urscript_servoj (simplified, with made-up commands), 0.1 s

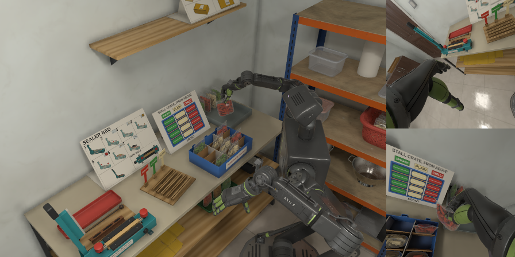R joints 98 99 -78 116 67 -79 67, 401 -512 270, 21 12 -97, 68 -73 6, 1, tips 15 38 125, 21 54 125, 4 55 125, -10 40 66, -21 39 59. L joints 50 113 -16 131 106 -75 33, 307 359 345, 0 0 -100, -100 0 0, 96, tips 15 12 123, 21 -106 124, 4 -106 125, -13 -107 122, -28 -104 102. Torso joints 400. Base. Camera 289 1212 1361, 14 -79 -60, -99 -15 -4
right: servoj([1.7044, 1.7306, -1.3626, 2.0252, 1.1665, -1.3772, 1.1725])
right: rq_move(252)
right: set_thumb([0.015, 0.038, 0.125])
right: set_index([0.021, 0.054, 0.125])
right: set_middle([0.004, 0.055, 0.125])
right: set_ring([-0.010, 0.040, 0.066])
right: set_little([-0.021, 0.039, 0.059])
left: servoj([0.8783, 1.9668, -0.2727, 2.2887, 1.8551, -1.3058, 0.5800])
left: rq_move(0)
left: set_thumb([0.015, 0.012, 0.123])
left: set_index([0.021, -0.106, 0.124])
left: set_middle([0.004, -0.106, 0.125])
left: set_ring([-0.013, -0.107, 0.122])
left: set_little([-0.028, -0.104, 0.102])
set_torso([0.400])
set_base([0.000, 0.000, 0.0000])

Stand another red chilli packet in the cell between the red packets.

right: servoj([1.7141, 1.7824, -1.3485, 2.0781, 1.2730, -1.3206, 1.0385])
right: rq_move(255)
right: set_thumb([0.015, 0.042, 0.124])
right: set_index([0.021, 0.052, 0.124])
right: set_middle([0.004, 0.053, 0.124])
right: set_little([-0.021, 0.040, 0.059])
set_base([0.000, 0.000, 0.0005])
